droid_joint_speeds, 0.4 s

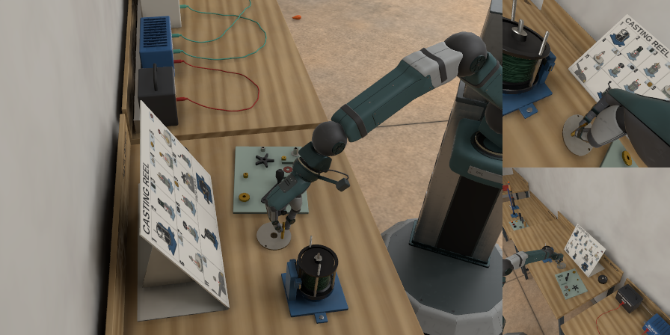R joints 41 39 77 27 5, 592 -445 49, 4 4 -100, 70 -71 0, 0, tips 16 38 124, 17 55 125, 7 45 62. Torso joints 476. Base. Camera 1394 -198 969, -69 -28 -66, -38 92 0

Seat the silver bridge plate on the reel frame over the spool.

[-0.02, -0.01, 0.01, -0.03, -0.54, 1.00, 0.000, 0.000, 0.000, 0.000, 0.000, 0.000, 0.000, 0.000, 0.000, 0.000, 0.000, 0.000, 0.000]
